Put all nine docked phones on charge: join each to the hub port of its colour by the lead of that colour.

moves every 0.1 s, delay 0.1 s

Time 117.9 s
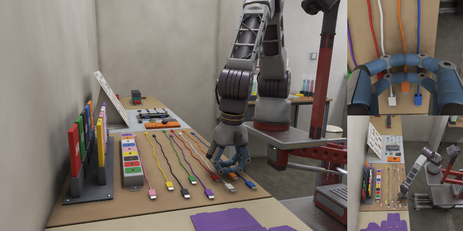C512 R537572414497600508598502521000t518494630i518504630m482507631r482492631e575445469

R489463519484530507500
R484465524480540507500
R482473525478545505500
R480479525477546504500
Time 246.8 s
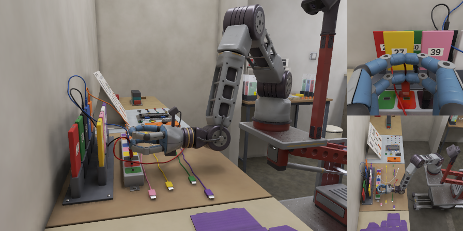C512 R468549410403493476476500597000t519494632i518505633m482508631r482493631e555469458

hold
hold
hold
hold
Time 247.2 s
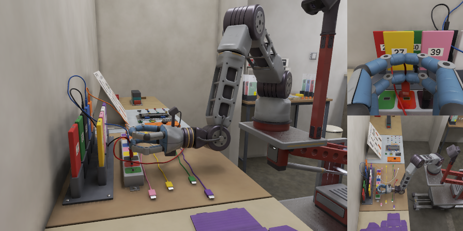C512 R468549410403493476476500597000t519494632i518505633m482508631r482493631e555469458

R500500500500498500500
R500501501499495500500
R500501501499492501500
R500501501499490501500
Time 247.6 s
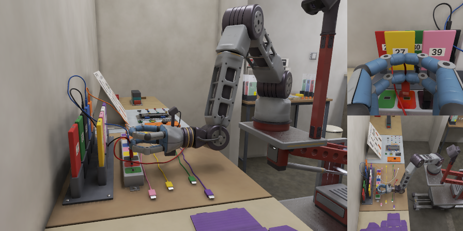C512 R468549410405492470470500595000t519494632i518505633m482508631r482493631e553469460

R499501501500491501500
R500501501500494500500
hold
R500499500
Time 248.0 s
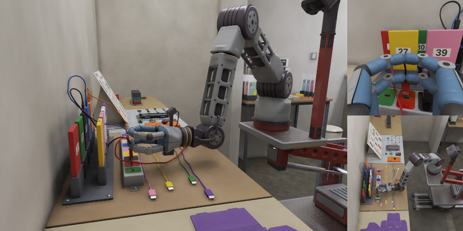C512 R468549410408492461461500592000t519494632i518505633m482508631r482493631e551468462

hold
hold
hold
hold
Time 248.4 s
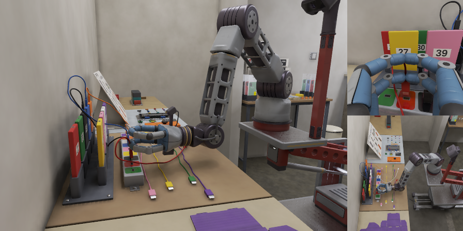C512 R468549410408492461461500592000t519494632i518505633m482508631r482493631e551468463

hold
hold
hold
R500501500
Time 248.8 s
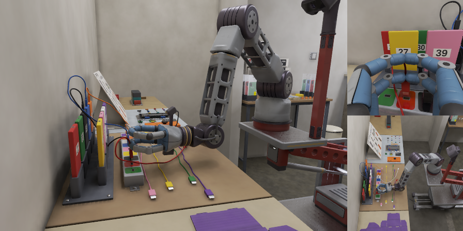C512 R468549410408492462461500592000t519494632i518505633m482508631r482493631e551468463

R500503500
R501504501
R501505501
R500505501
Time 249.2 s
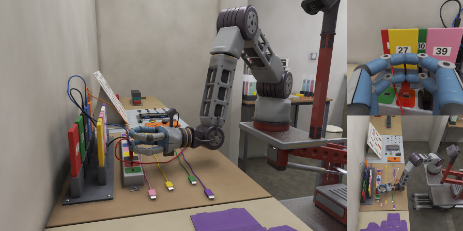C512 R468551410408492462461500592000t519494632i518505633m482508631r482493631e550470462

R499504500
R499503499
R499503499
R499503500
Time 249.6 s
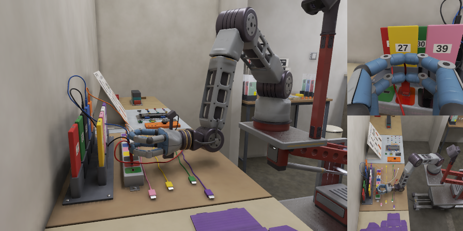C512 R468552410408492462461500592000t519494632i518505633m482508631r482493631e550471462

R499503500
R500504500
R501504501
R502505501500500500500
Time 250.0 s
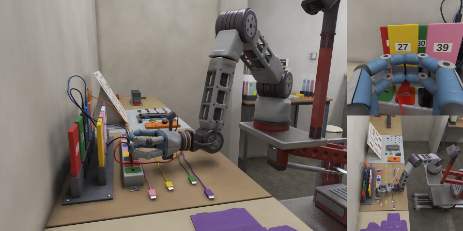C512 R468553410408491462461501592000t519494632i518505633m482508631r482493631e549472461

R501507501
R500509500t500506496
R500511500i500490494m500493496r500507496
R501512500t500507495i500489493m500492495r500508495
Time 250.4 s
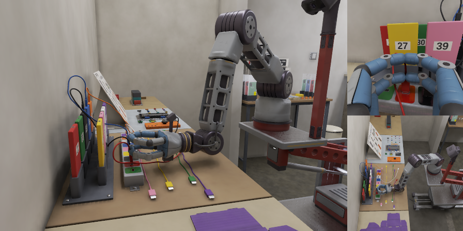C512 R468554410408490462461501592000t519494632i518505633m482508631r482493631e549473461

R501513501i500488493m500491495r500509495
R501515501t500508495i500487492m500490494r500509494
R501516501t500508494i500487491r500510493
R499501500500500500500t500509494i500486491m500489493r500511493
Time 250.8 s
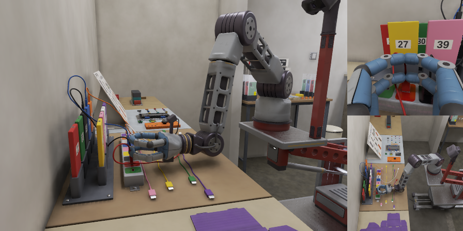C512 R468555410408490462461500592000t519494632i518505632m482508631r482493631e549474460

R499501501500500499500i500485490m500488492
R500501501t500510493r500512492
Ri500484489m500487492r500513492
Rt500511492i500483488m500486491r500514491
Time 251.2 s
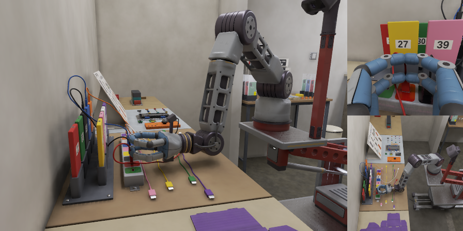C512 R468555410408491462461500592000t519494632i518505632m482508631r482493631e549473461

Rr500515490
R500500500500500500500
hold
hold
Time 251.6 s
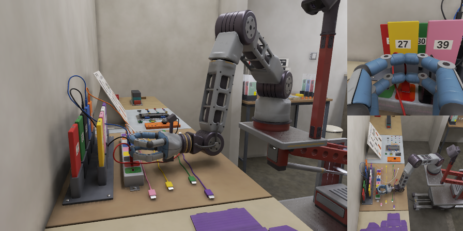C512 R468555410408491462462500592000t519494632i518505632m482508631r482493631e549473461

hold
hold
Rt500509493i500486489m500488492r500512492
R500501501t500500496i500497494m500497496r500503496
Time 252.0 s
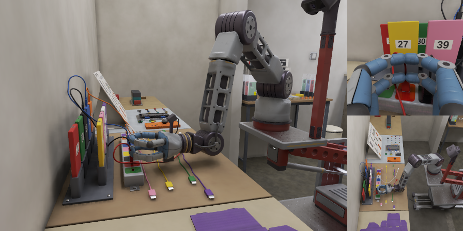C512 R468555410408491462461500592000t519494631i518505632m482508631r482493631e549473461

Rt500491499i500509498m500507499r500493499
Rt500489501i500512499m500510500r500490500
Rt500491501i500511501m500511501r500489501
Rm500511502r500493501
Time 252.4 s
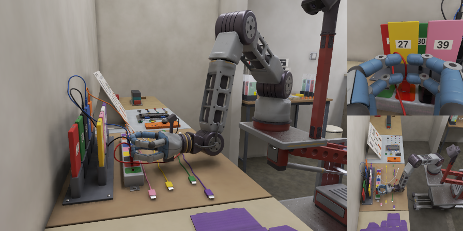C512 R468555410408491462461500592014t519484631i518514630m482511629r482485630e549473461

Rm500510503r500498501
Rm500510503
Rm500510503r500501500
Rm500510503
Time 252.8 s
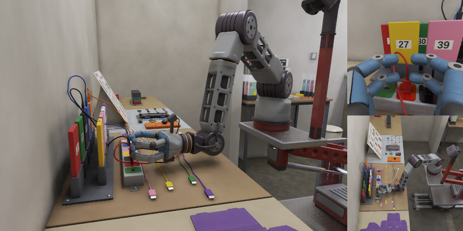C512 R469555410408491462461500592018t519483630i518517630m482515629r482482631e549473460

R505500504500499499500m500510503
R514497506501499498500m500510503
R528489511498501494500m500508503
R541481516491505488500m500497500
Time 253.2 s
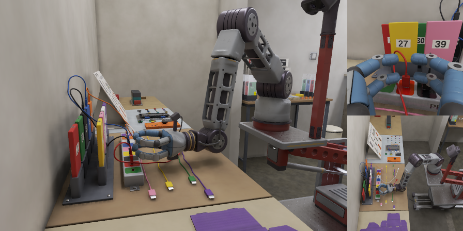C512 R473554412408494461461500592018t519483630i518517630m482523632r482483631e551471461

R542478520480512483500m500494499
R534482521469519480500m500493498
R525486520463523480500
R519489518460526482500
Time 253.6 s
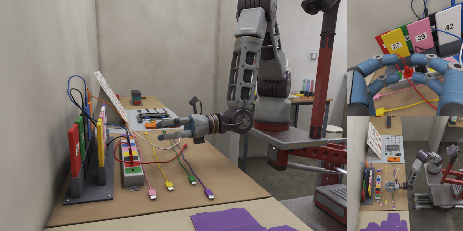C512 R490546422402510482489547588018t519483630i518517630m482518631r482483631e570452463

R515492517459527484500
R512494516459527486500
R510495515460528488500
R509496514460529489500
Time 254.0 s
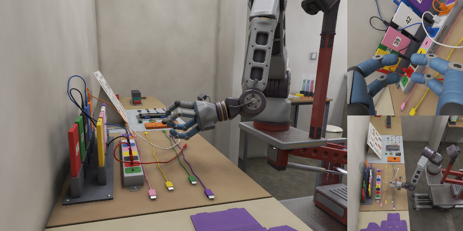C512 R495544429404527506526583549018t519483630i518517630m482517631r482483631e576446466

R508497514460530490500
R506498514461531491500
R506499514462532492500
R505500514463532493500
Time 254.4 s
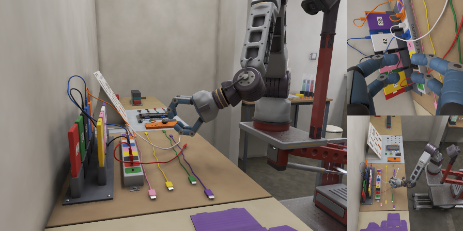C512 R499544437419553525545584470018t519483630i518517630m482517631r482483631e580439474

R505500514464533494500
R504502515465535494500
R504502514466536494500
R503503513468537494500
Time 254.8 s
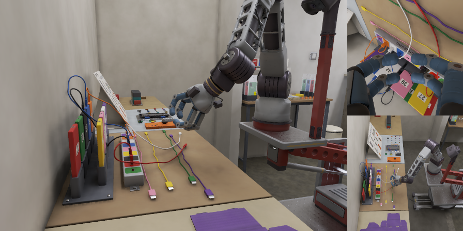C512 R501545443439574528521549415018t519483630i518517630m482517631r482483631e579434482

R504505514469538494500
R503506514470540494500
R503506514472541494500
R503508513474541494500
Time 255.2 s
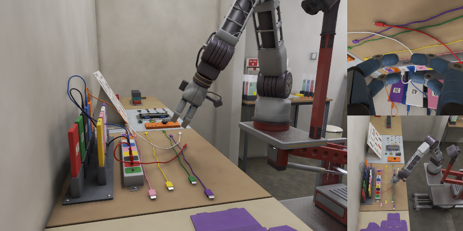C512 R503548448461590520467507406018t519483630i518517630m482517631r482483631e576432490

R503510513475542494500
R503511513476543493500
R503513512478544492500
R502515511480545492500
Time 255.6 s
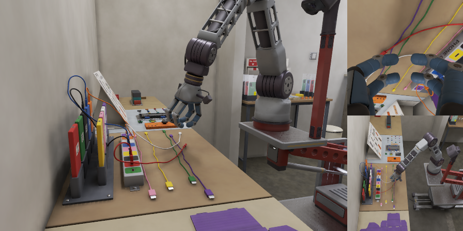C512 R505553453479598505417485446018t519483630i518517630m482517631r482483631e573430497

R502519511482545491500
R502522511484545491500
R502526508488540491500
R502529506492531491500
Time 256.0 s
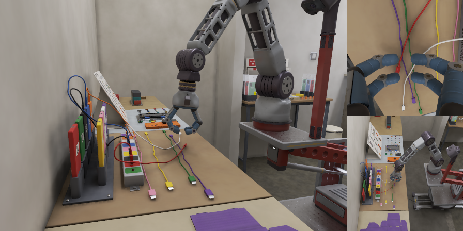C512 R506562457491599491401493511018t519483630i518517630m482517631r482483631e566433499

R501527504496519493500
R500521502500507496500
R500512500501501498500
hold
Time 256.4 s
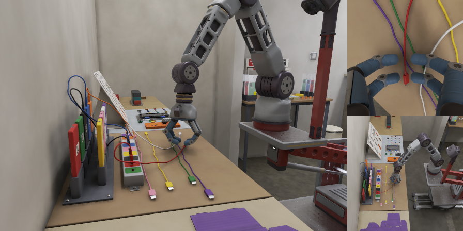C512 R506571458497599490404500529018t519483630i518517630m482517631r482483631e559437497

hold
Rt500499500
R501501500499498501500
R502502500498496501500t500502499i500496498m500496498r500504498
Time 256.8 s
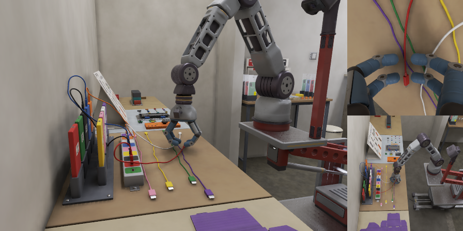C512 R506571458497599489404500528018t519482630i518517630m482517631r482483631e559437497

R503503500498496501500t500501500i500499500m500499500r500501500
R503505501499496501500t500502499i500498499m500498499r500502499
R502507501499497500500t500505498i500493497m500493497r500507497
R501508500t499500500i500500501m500500501r500501500
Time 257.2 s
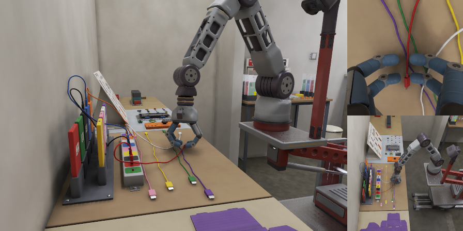C512 R507573458497599487402500522013t519485629i518514629m482514629r482486629e559437497

R500506500t500503499i500495498m500495498r500505498
R501504500t500499502i500503502m500503502r500497502
R502503499
R504502499
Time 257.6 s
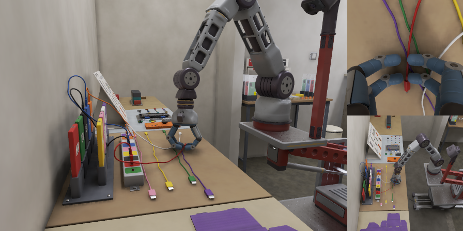C512 R508576458497599487402500522011t519486630i518513630m482513630r482487630e558438496

R505502499i500502501
R505502499
R504502499
R502502500
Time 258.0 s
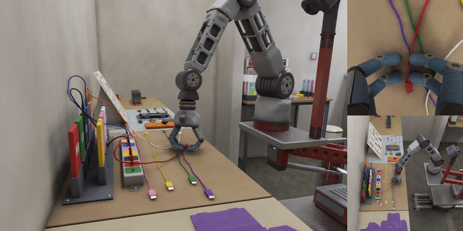C512 R510576457497599487402500522013t519485631i518515630m482515630r482486630e558438496

R500501500
hold
hold
hold
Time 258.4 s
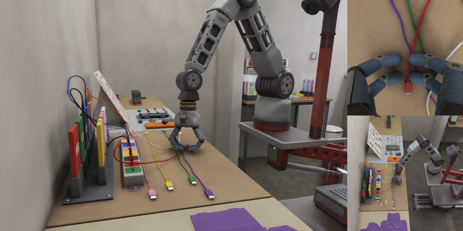C512 R510577457497599487402500522013t519485631i518515630m482515630r482486630e558438496

hold
hold
hold
Ri500501501
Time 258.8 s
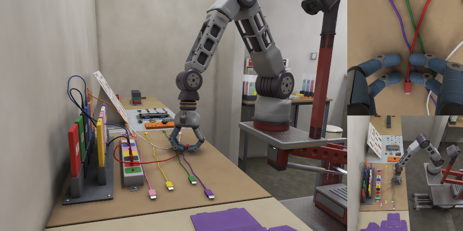C512 R510577457497599487402500522013t519485631i518515630m482515630r482486630e558438496

hold
R500500501t500504499i500497500m500497500r500503500
R501500502t500505500i500495500m500495500r500504500
R501501503t500505500i500495500r500505500
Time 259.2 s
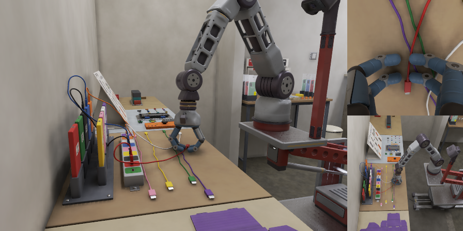C512 R510577458497599487402500522008t519488630i518513631m482513630r482487630e558438496

Rt500504500i500495500m500495500r500505500
Rt500504500i500495500m500495500r500505500
Ri500495500r500504500
Rt500504500i500495500m500495500r500505500
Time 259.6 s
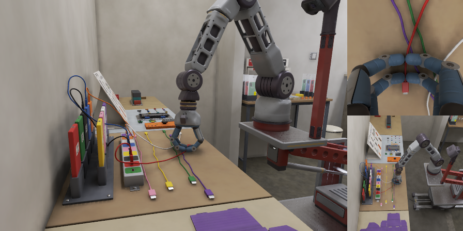C512 R510577458497599487402500522000t519493631i518507631m482508631r482492631e558438496

Rt500504500i500495500m500501500r500499500
Rt500505500i500494500m500501500r500499500
Rt500505499i500494499
Rt500502498i500496497m500497499r500503499
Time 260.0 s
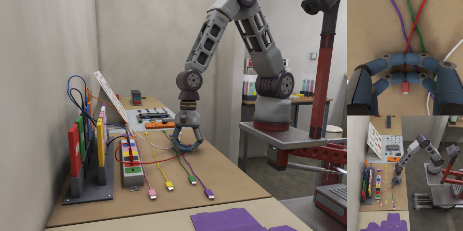C512 R510577458497599487402500522000t519495633i518506633m482508631r482491631e558438496

Rt500505496i500491494m500493497r500507497
hold
R500500500t500505496i500492495
hold
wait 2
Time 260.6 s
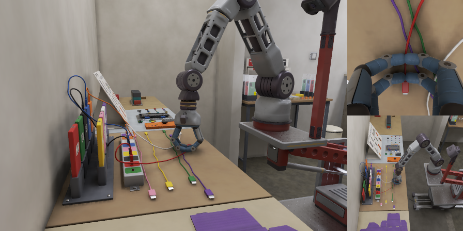C512 R510577458497599487402500522000t519495631i518506632m482507631r482493631e558438496

R500490498499500502500
R499478495497500505500
R497460488493502510500i500491495m500493497r500507497
R494449481489505515500t500506496i500491494m500493496r500507496
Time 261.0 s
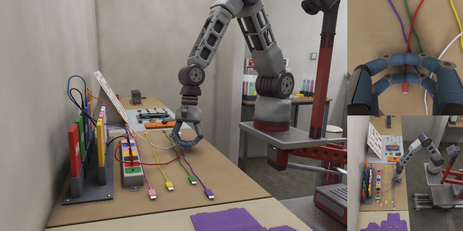C512 R509567456489598482403494523000t519495631i518506632m482507631r482493631e565433500

R490443473485508520500i500490494m500492495r500508495
R486445467482510522500t500507495i500489493m500491494r500509494
R483449464482511521500i500488493m500490494r500510494
R480454463482512520500t500508495i500488492m500489493r500511493
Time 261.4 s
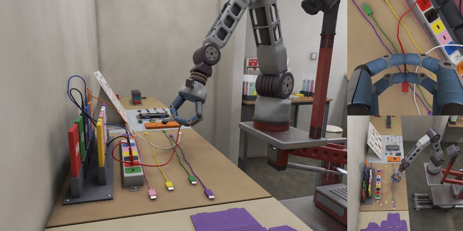C512 R503543442458583463412473540000t519495631i518506632m482507631r482493631e581424506

R476457459482513520500i500487492
R473458455482514521500t500509494i500486491m500488492r500512492
R468462453482516521500i500485491m500487492r500513492
R464465453481516520500t500510493i500485490m500486491r500514491
